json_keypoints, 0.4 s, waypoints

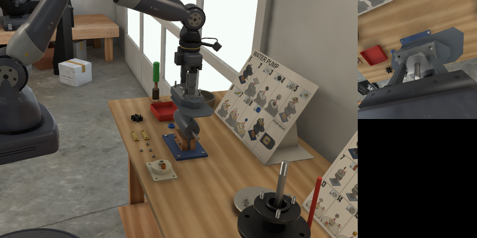R 566 -170 225, -1 0 -100, -22 -98 0, 66. Base. Camera -101 -1210 700, 47 77 -43, 86 -51 4
{"arm": {"points": [567.0, -171.0, 344.6, 575.4, -128.5, 224.7, 556.7, -212.4, 224.4]}, "base": [0.0, 0.0, 0.000]}

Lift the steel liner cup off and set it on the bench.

{"arm": {"points": [567.4, -170.8, 344.0, 570.0, -154.1, 224.1, 562.8, -186.3, 224.0]}, "base": [0.1, -0.2, 0.000]}
